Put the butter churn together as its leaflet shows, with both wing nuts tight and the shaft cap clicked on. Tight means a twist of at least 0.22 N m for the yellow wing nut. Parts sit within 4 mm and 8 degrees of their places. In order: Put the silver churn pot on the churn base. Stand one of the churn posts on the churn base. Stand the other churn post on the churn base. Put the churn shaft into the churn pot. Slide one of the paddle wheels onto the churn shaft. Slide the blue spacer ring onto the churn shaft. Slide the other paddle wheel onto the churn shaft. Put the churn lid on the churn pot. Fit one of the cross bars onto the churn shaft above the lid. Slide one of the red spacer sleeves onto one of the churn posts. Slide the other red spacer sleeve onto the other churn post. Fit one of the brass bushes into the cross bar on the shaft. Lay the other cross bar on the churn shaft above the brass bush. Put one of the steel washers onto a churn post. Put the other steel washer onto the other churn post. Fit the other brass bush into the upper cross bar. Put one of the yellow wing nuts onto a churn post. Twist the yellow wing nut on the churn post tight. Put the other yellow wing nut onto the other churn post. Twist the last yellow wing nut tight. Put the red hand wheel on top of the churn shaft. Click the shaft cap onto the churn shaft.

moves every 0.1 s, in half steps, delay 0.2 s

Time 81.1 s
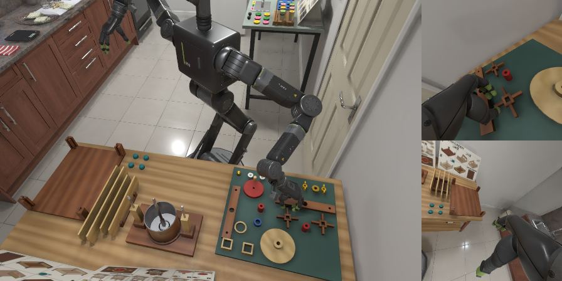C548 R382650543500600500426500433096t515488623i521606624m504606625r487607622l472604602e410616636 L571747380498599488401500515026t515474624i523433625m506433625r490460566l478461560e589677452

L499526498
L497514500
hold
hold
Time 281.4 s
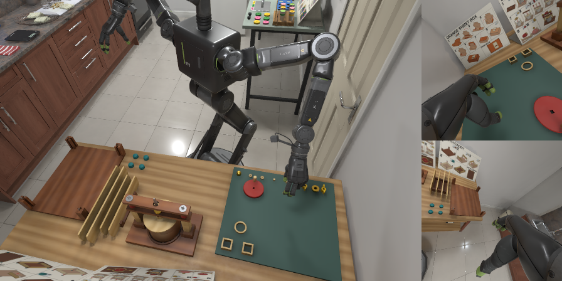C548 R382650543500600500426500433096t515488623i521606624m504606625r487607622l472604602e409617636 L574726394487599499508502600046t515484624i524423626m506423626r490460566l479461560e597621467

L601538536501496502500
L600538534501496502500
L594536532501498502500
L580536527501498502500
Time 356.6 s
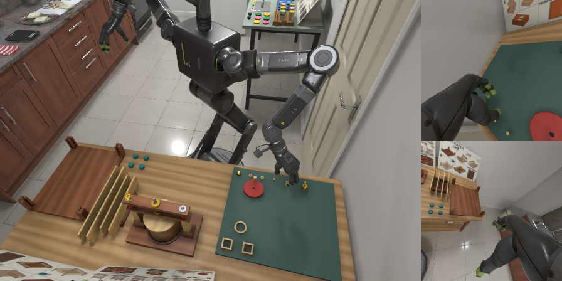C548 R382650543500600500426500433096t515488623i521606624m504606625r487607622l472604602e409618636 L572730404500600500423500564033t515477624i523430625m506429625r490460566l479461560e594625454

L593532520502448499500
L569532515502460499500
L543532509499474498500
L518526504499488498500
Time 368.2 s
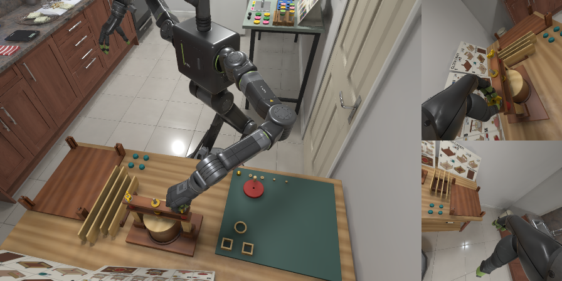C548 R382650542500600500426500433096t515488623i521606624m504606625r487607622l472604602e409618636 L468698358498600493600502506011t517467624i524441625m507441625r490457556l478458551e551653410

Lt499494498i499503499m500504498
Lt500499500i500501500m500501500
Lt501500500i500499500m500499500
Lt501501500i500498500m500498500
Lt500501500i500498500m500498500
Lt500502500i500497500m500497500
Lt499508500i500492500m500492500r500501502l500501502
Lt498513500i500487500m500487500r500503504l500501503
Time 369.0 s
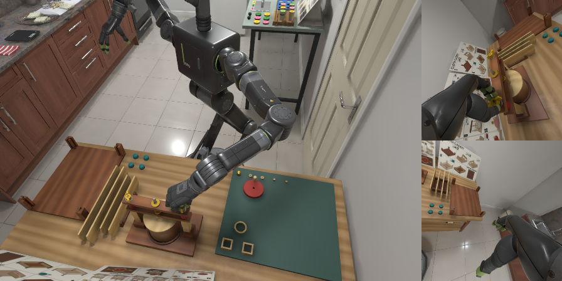C548 R382650542500600500426500433096t515488623i521606624m504606625r487607622l472604602e409618636 L468697358498600494600502506018t517470624i524437625m506437625r490457556l478458551e551653410

Li500488500m500488500r500502506l501503504
Lr500501503l501501505
Lr500500502
Lr500500502l500500503
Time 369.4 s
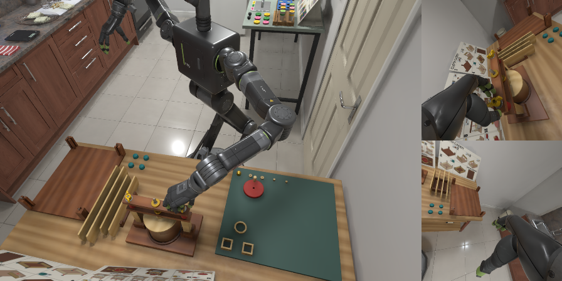C548 R382650542500600500426500433096t515488623i521606624m504606625r487607622l472604602e409618636 L468697358498600494600502506043t516482624i524424626m506424625r490460561l479461555e551653410

hold
Lr500500502l500500502
Lr500500502
Lr500500502
Lr500500502
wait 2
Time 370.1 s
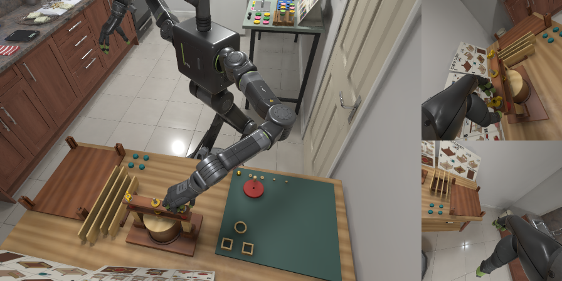C548 R382650542500600500426500433096t515488623i521606624m504606625r487607622l472604602e409618636 L468697358498600494600502506044t516483624i524424625m506424625r490460566l478461559e551653410

L497498500502500499500
L493494497506500498500e487494495
L489492495510498497500e476492490
L490492493510496497500
L490496493508494497500
L491498491503494498500
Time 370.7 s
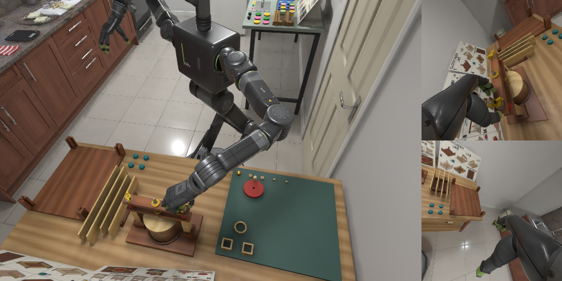C548 R382650542500600500426500433096t515488623i521606624m504606625r487607622l472604602e409618636 L467696358500600499600500508044t516483624i524424625m506424625r490460566l478461559e548652408

L491498491500494500500
L492498489498492501500
L492498489500492500500
L494500487500490500500
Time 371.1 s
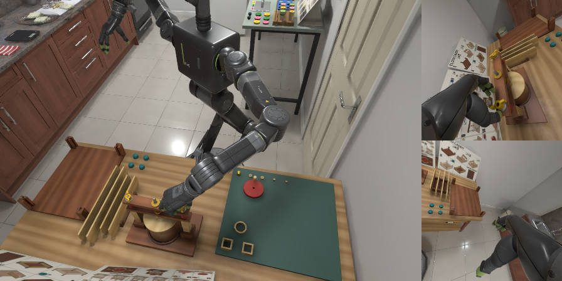C548 R382650542500600500426500433096t515488623i521606624m504606625r487607622l472604602e409618636 L465696356500600500599500512044t516483624i524424625m506424625r490460566l478461559e546652408

L493500490500490500500
L493500490500490500500
L491498491499490498500
L490498490499490498500
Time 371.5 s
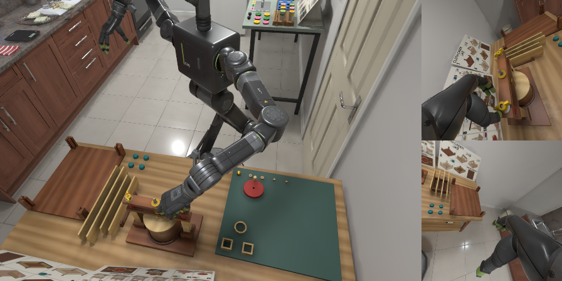C548 R382650542500600500426500433096t515488623i521606624m504606625r487607622l472604602e409618636 L464696354500600501598500518044t516483624i524424625m506424625r490460566l478461559e544653407

L489498491500490500500
L488498494500490500500t499499500
L487498495498490501500
L485498496498488501500
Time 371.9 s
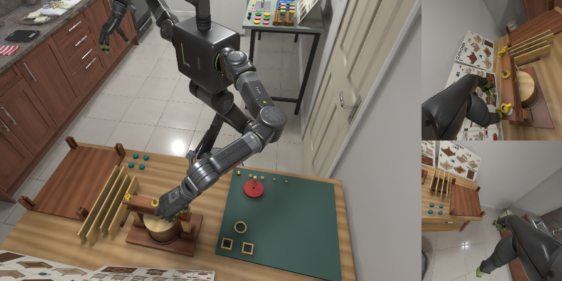C548 R382650542500600500426500433096t515488623i521606624m504606625r487607622l472604602e409618636 L463696352500600501597499524046t515485625i524424625m506424625r490460566l478461559e543652407

L483498497500488500500t500496500
L483500500500488500500t500495500
L484500502500488500500t501494499
L485500503500486500500t502493499
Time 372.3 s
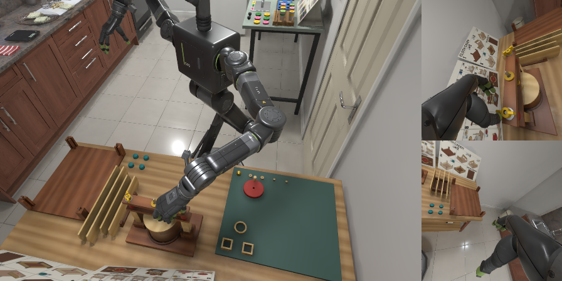C548 R382650542500600500426500433096t515488623i521606624m504606625r487607622l472604602e409618636 L460696351500600500595500532048t514487625i524424625m506424625r490460566l478461559e542652407

L485498506500486500500t503492499
L485498510500486500500
L489498513500486500500t503494500
L492498513500484500500t503496500
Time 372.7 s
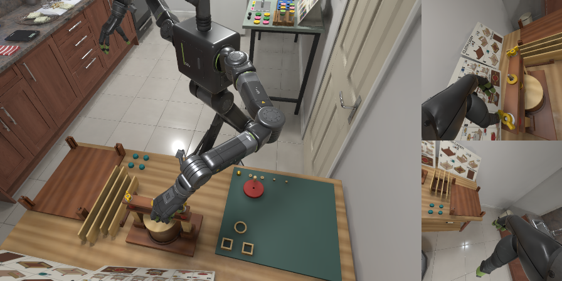C548 R382650542500600500426500433096t515488623i521606624m504606625r487607622l472604602e409618636 L458696352500600500592500540044t513483624i524424625m506424625r490460566l478461559e542652407

L495498513500484500500t504497500
L499500516500486500500t504499500
L502500513500486500500t504500500
L505500514500488500500t503502501
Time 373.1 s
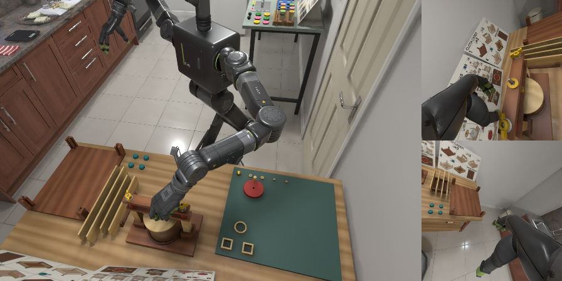C548 R382650542500600500426500433096t515488623i521606624m504606625r487607622l472604602e409618636 L457696354500600500587500549040t514479624i524424625m506424625r490460566l478461559e543652407

L506500513500488500500t503503501
L508500511500488500500t502504501
L509500509500488500500t502505500
L511500509500488500500t501506500
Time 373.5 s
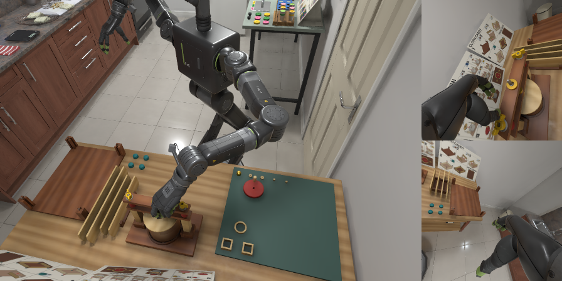C548 R382650542500600500426500433096t515488623i521606624m504606625r487607622l472604602e409618636 L458696356500600500582500557040t516478624i524424625m506424625r490460566l478461559e546651408

L512500506500488500500t501506500
L513500505500488500500t501507501
L515500504502490499500t500508501
L517500503500490497500
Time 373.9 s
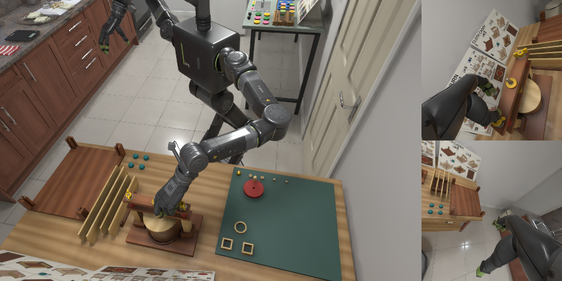C548 R382650542500600500426500433096t515488623i521606624m504606625r487607622l472604602e409618636 L459696357499600500578500563040t517479624i524424625m506424625r490460566l478461559e548651409

L517500500499490498500t498508500
L517500496500490500500t497508500
L517500496500490500500t496507500
L515500494500490500500
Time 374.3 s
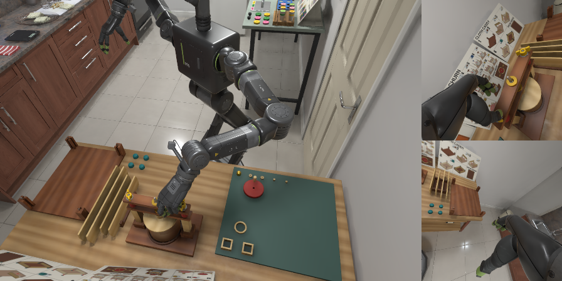C548 R382650543500600500426500433096t515488623i521606624m504606625r487607622l472604602e409618636 L462696358500600500573500569045t518483624i524424625m506424625r490460566l478461559e550651409

L514498492500492500500t495504500
L514498492500492500500t495502500
L513498491500492500500
L511500492500490500500t496500500
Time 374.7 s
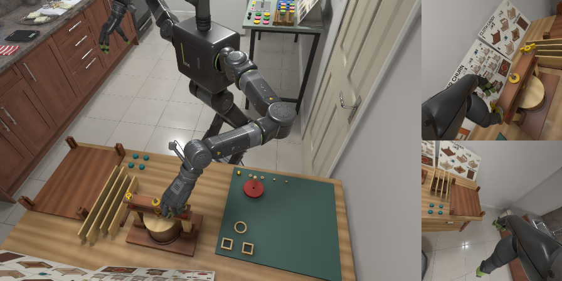C548 R382650543500600500426500433096t515488623i521606624m504606625r487607622l472604602e409618636 L465697357500600501568500573048t516486625i524424625m506424625r490460566l478461559e552651410

L510500490500490500500
L509498491499492498500t497499499
L507498490499492498500t497499499
L506498488500492500500t497498499
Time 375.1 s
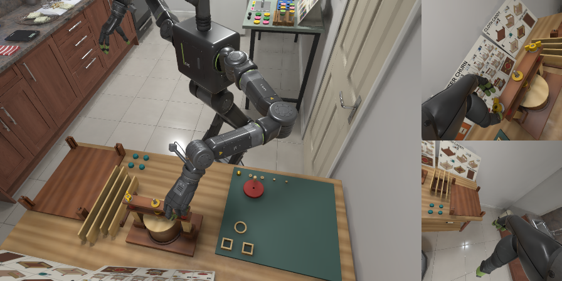C548 R382650543500600500426500433096t515488623i521606624m504606625r487607622l472604602e409618636 L467697356500600501564500577047t515486625i524424625m506424625r490460566l478461559e552651410

L506500488500490500500
L505498487500490500500t497498500
L505498487500492500500t497497500
L502498486500492500500
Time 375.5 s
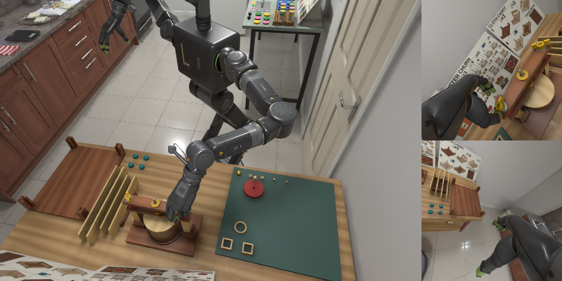C548 R382650543500600500426500433096t515488623i521606624m504606625r487607622l472604602e409618636 L468697354500600500559500581046t515485624i524424625m506424625r490460566l478461559e552651410

L502500486500490500500
L500500486500490500500t498497500e493496497
L498500487500490500500e493494497
L495500486500490500500
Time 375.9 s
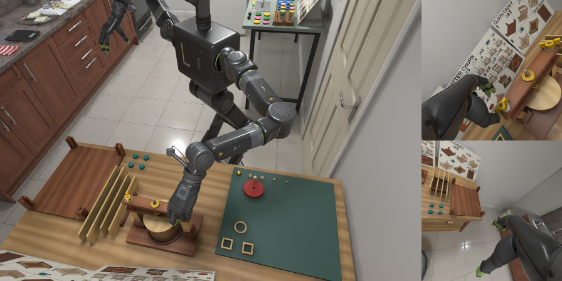C548 R382650543500600500426500433096t515488623i521606624m504606625r487607622l472604602e409618636 L469697351500600501554500584045t514484624i524424625m506424625r490460566l478461559e551651409

L495500486500490500500t499496500
L494500487500490500500
L492500489500488500500
L490500490499488498500t500496499
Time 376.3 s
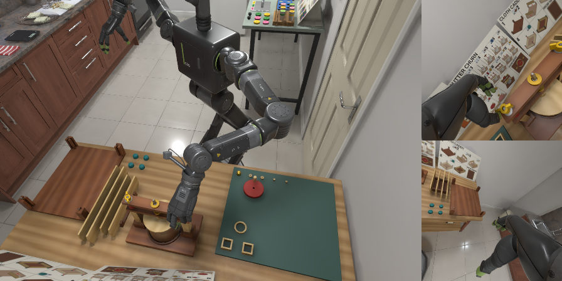C548 R382650543500600500426500433096t515488623i521606624m504606625r487607622l472604602e409618636 L468697349500600501548500588046t513484625i524424625m506424625r490460566l478461559e549650409

L489500491499488498500t501495499
L487500492500488500500
L485498493500486500500t502494499
L483498497500486500500t503494500
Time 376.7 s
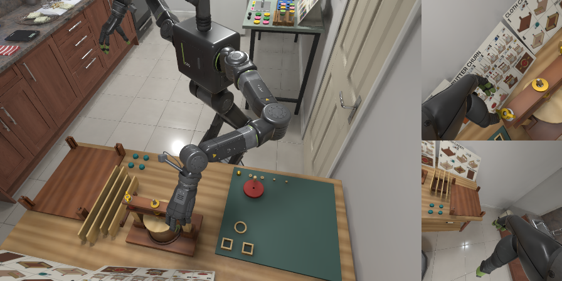C548 R382650543500600500426500433096t515488623i521606624m504606625r487607622l472604602e409618636 L467697347500600500540500592046t513484624i524424625m506424625r490460566l478461559e545651408

L483498500500486500500
L483500504500486500500t505496500
L483500507500486500500
L484500512500486500500t506498500
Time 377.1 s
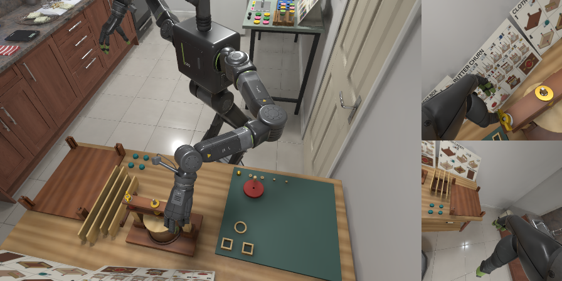C548 R382650542500600500426500433096t515488623i521606624m504606625r487607622l472604602e409618636 L465697346500600500530499595042t512480624i524424625m506424625r490460566l478461559e542651407

L486498512500486500500t506500500
L489500515500486500500
L493500515500486500500t504502500
L496500515500488500500t503504501
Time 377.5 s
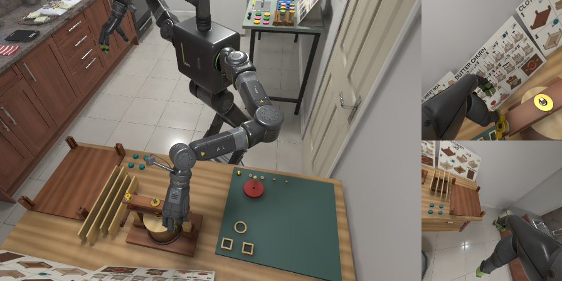C548 R382650542500600500426500433096t515488623i521606624m504606625r487607622l472604602e409618636 L463697348500600500522500597040t516478624i524424625m506424625r490460566l478461559e540651406

L499500516500488500500t502505501
L500500514500488500500t501506501
L502500513500488500500
L505500514500490500500t500505500
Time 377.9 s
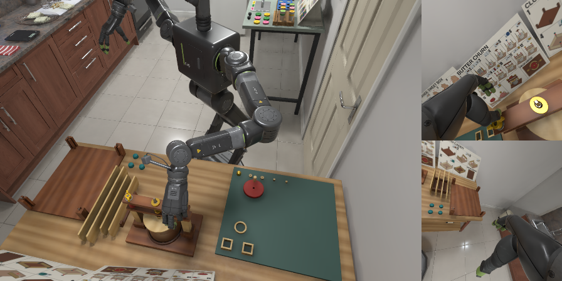C548 R382650542500600500426500433096t515488623i521606624m504606625r487607622l472604602e409618636 L463697350500600500514500599041t517479624i524424625m506424625r490460566l478461559e539651406

L506500513500490500500t500505500
L508500511500490500500t500506500
L508500511500490500500t499506500
L510498510500490500500t498506500
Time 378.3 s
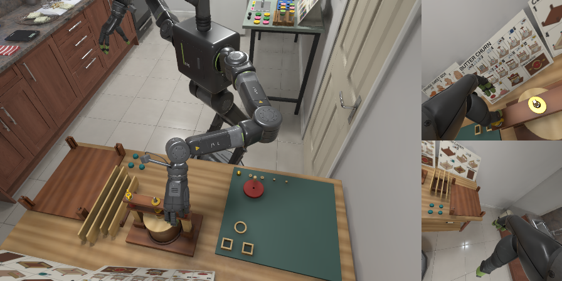C548 R382650542500600500426500433096t515488623i521606624m504606625r487607622l472604602e409618636 L463697353499600500507500600042t517481624i524424625m506424625r490460566l478461559e540651406

L511498509500492497500
L510498507499492498500t497505501
L512500506500492500500t496504501
L513500505500490500500t495503500
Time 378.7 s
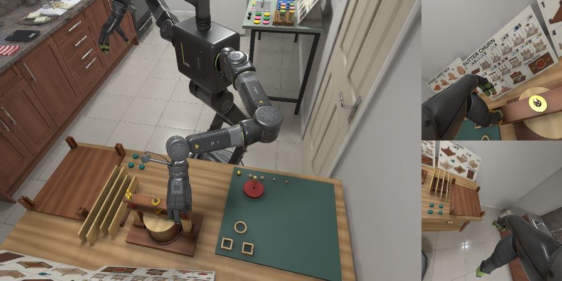C548 R382650542500600500426500433096t515488623i521606624m504606625r487607622l472604602e409618636 L465697354500600500500500600045t518484624i524424625m506424625r490460566l478461559e540651406

L515500504502490499500
L517500503502492499500t494502500
L516500501500492500500t494501500
L517500500500492500500t494500500
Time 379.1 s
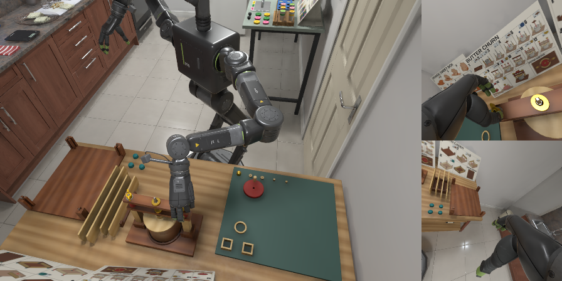C548 R382650542500600500426500433096t515488623i521606624m504606625r487607622l472604602e409618636 L467697355500600500493500600046t517485625i524424625m506424625r490460566l478461559e541651406

L516500498500492500500t494499499
L518500497500490500500
L517498496500490500500t494497499e506492501
L517498493499490498500
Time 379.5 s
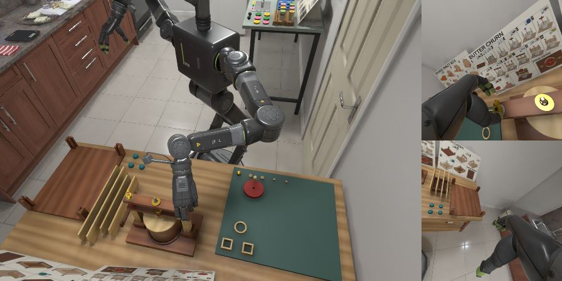C548 R382650543500600500426500433096t515488623i521606624m504606625r487607622l472604602e409618636 L470697356499600500487500599048t515486625i524424625m506424625r490460566l478461559e542651407

L516498491499492498500t496496500
L514498492500492500500
L511498492500490500500t498496500
L510500490500490500500t499496499
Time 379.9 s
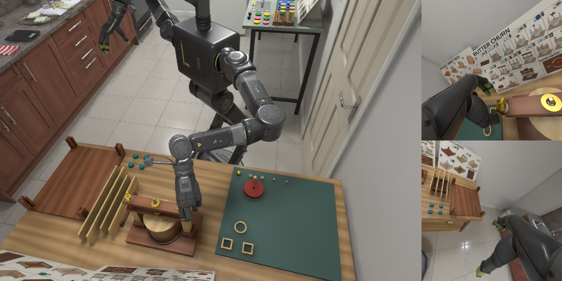C548 R382650543500600500426500433096t515488623i521606624m504606625r487607622l472604602e409618636 L473697354500600500481500598046t513485625i524424625m506424625r490460566l478461559e543650407

L507500490500490500500
L507500490500490500500t500496499
L505498494
Lt501496500
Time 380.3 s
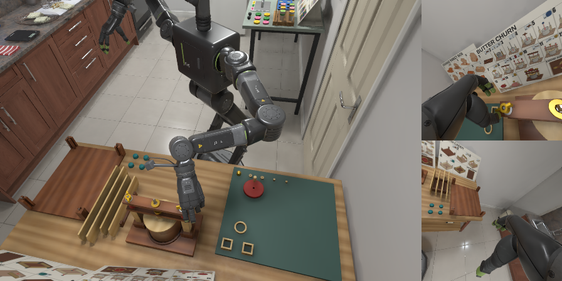C548 R382650543500600500426500433096t515488623i521606624m504606625r487607622l472604602e409618636 L474697353500600500475500597045t513484624i524424625m506424625r490460566l478461559e542651407

hold
Lt501496500
Lt501497500
L501500494500498500500t501497500
L503500490500494500500t501497500
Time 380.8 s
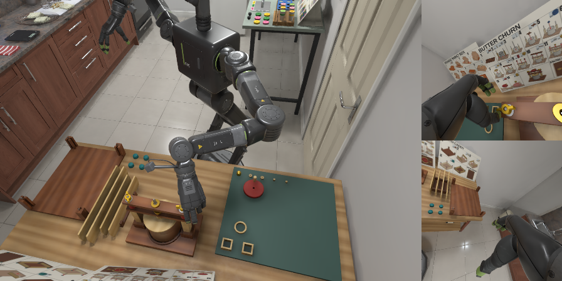C548 R382650543500600500426500433096t515488623i521606624m504606625r487607622l472604602e409618636 L475697353500600500473500596044t514483624i524424625m506424625r490460566l478461559e542651407

L504500488502492499500
L504500488502490499500t501497500
L502500486499490498500
L500500486499488498500
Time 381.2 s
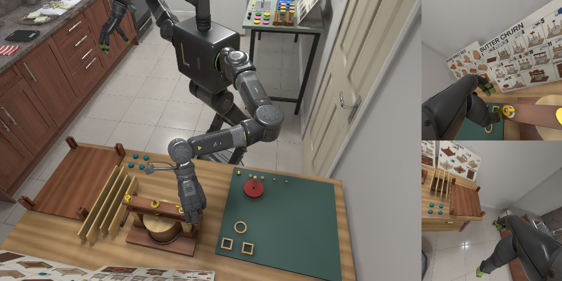C548 R382650543500600500426500433096t515488623i521606624m504606625r487607622l472604602e409618636 L475697351500600501468499595045t515483625i524424625m506424625r490460566l478461559e540651406

L498500487500486500500t501496499
L495498486500486500500
L492498489500486500500
L490498490500486500500
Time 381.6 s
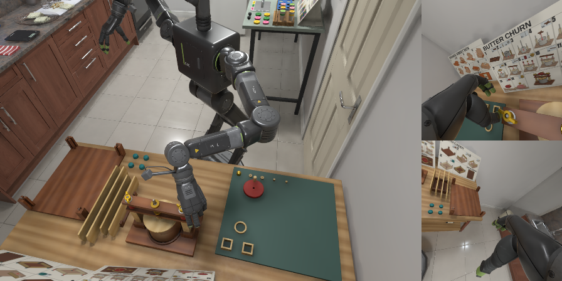C548 R382650543500600500426500433096t515488623i521606624m504606625r487607622l472604602e409618636 L475697349500600501461500592045t514483624i524424625m506424625r490460566l478461559e537651405

L487500492500486500500t502496500
L487500495498486501500
L486498498498486501500
L486500500500486500500t504498500
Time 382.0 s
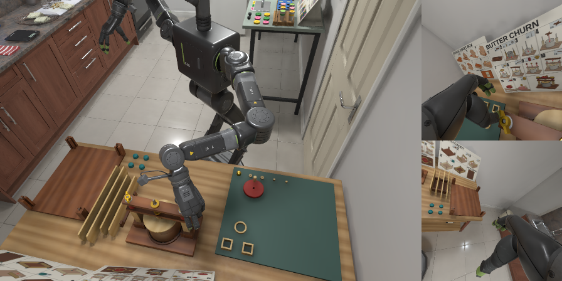C548 R382650543500600500426500433096t515488623i521606624m504606625r487607622l472604602e409618636 L474697347500600500452500588042t513481624i524424625m506424625r490460566l478461559e532651405

L484500502500486500500t504500500
L483500504500486500500
L484500509500488500500t504503501
L485500510500488500500t504504501
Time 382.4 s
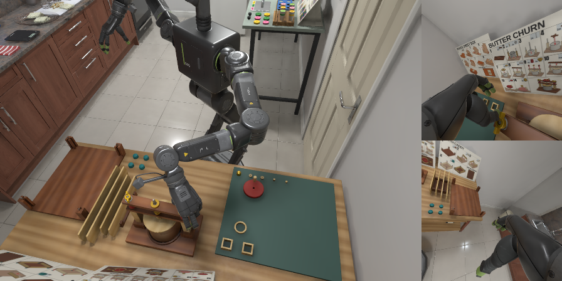C548 R382650542500600500426500433096t515488623i521606624m504606625r487607622l472604602e409618636 L471697347500600500443500582039t514478624i524424625m506424625r490460566l478461559e528652404

L488500514500488500500t504506501
L492502513502488499500
L492500513502490499500t502506501
L495500513500490500500t501506501
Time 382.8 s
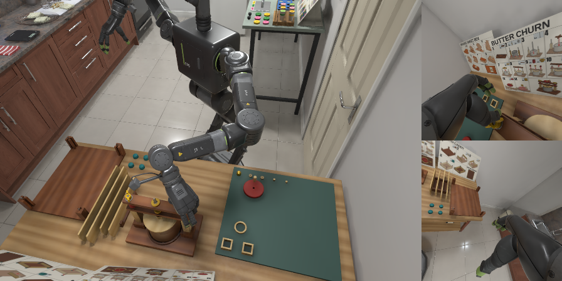C548 R382650542500600500426500433096t515488623i521606624m504606625r487607622l472604602e409618636 L470697349500600500438500578041t517480624i524424625m506424625r490460566l478461559e525652404

L498500514500490500500
L498500514500490500500t499505500
L498500514t498504500
L500500514e502496499
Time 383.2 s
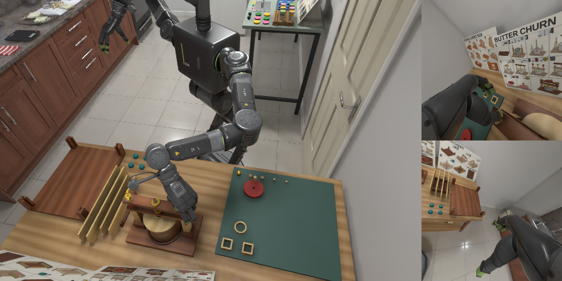C548 R382650542500600500426500433096t515488623i521606624m504606625r487607622l472604602e409618636 L469697351500600500432500574044t518483625i524424625m506424625r490460566l478461559e523652404

L502498513t497504500e507494500
L505498514e510496500
L505498514t496503499
L506498513t496502499
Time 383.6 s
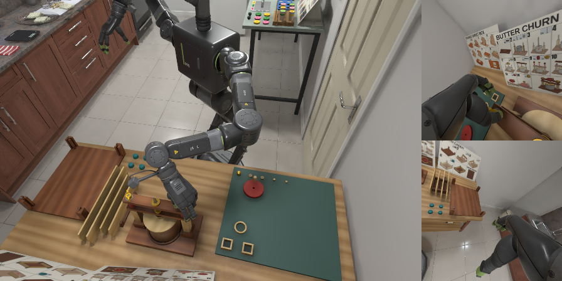C548 R382650542500600500426500433096t515488623i521606624m504606625r487607622l472604602e409618636 L469697354500600500432500573046t517484625i524424625m506424625r490460566l478461559e524652404

L508498511t496501499
L510498510t496501500
L513498511t495500500
L514498510
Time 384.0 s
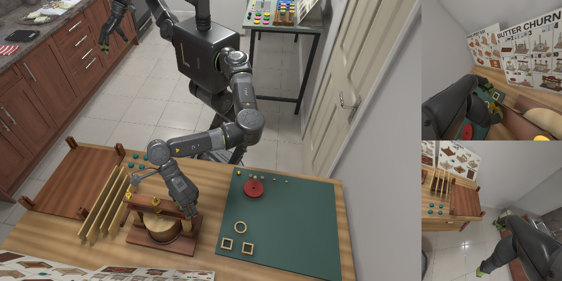C548 R382650542500600500426500433096t515488623i521606624m504606625r487607622l472604602e409618636 L470697356500600500432500573046t517485624i524424625m506424625r490460566l478461559e526652404

L515498507t495498500
L517498503t494497500
L518498502
L517500500t494495499
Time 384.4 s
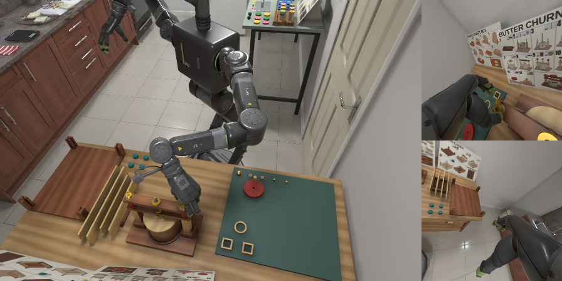C548 R382650543500600500426500433096t515488623i521606624m504606625r487607622l472604602e409618636 L472697357500600500432500573048t516487625i524424625m506424625r490460566l478461559e529652404

L518500497t495493499
L518500494t496492499
L517498493
L514498492t499493499
